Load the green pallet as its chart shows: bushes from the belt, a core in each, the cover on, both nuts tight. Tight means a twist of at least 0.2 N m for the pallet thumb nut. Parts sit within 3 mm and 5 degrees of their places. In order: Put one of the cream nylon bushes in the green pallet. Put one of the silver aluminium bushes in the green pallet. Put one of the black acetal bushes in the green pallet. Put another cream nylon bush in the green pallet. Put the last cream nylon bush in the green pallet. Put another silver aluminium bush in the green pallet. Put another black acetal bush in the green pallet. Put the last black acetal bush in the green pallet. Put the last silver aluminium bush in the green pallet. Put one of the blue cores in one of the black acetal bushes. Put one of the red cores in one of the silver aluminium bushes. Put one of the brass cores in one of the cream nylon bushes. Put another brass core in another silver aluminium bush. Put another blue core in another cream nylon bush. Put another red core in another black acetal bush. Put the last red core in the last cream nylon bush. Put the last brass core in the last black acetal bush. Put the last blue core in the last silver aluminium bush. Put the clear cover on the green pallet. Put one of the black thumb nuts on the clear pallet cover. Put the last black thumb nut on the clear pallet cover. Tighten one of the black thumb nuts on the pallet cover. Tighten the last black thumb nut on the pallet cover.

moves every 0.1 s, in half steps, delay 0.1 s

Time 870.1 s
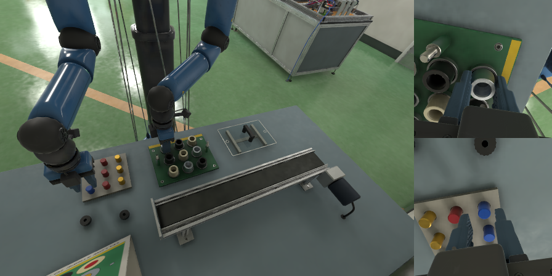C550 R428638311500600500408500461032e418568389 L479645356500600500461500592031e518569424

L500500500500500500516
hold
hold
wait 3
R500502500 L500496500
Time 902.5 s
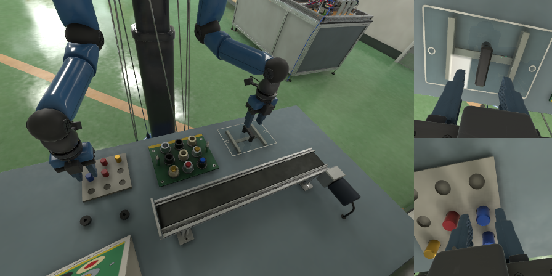C550 R423645322500600500408500461032e416569400 L563627379500600501408501461047e511568440

hold
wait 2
R500498500500500500468
hold
hold
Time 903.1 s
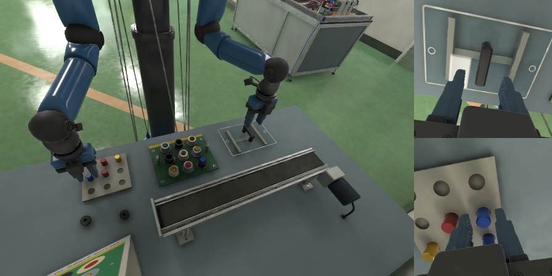C550 R423645322500600500408500461032e416569400 L563627379500600501408501461047e511568440

R500500500
hold
hold
R502486500
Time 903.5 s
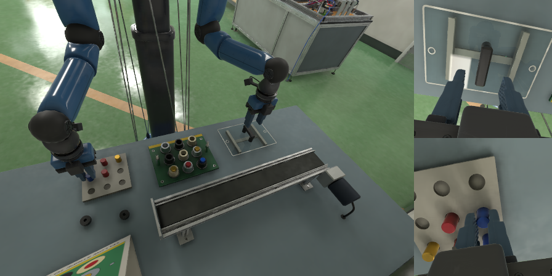C550 R423644322500600500408500461017e416569400 L563627379500600501408501461047e511568440

R506462502
R526450509
R561450522
R587458534
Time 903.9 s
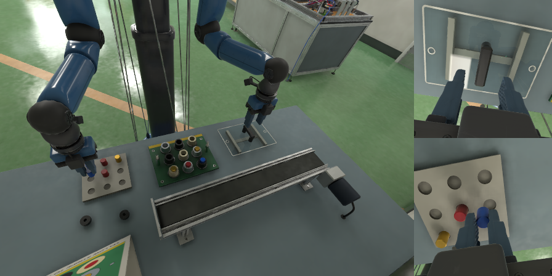C550 R430635324500600499408500461017e416569403 L563627379500600501408501461047e511568440

R597470537502500500500
R603478537
R603480539
R603480539
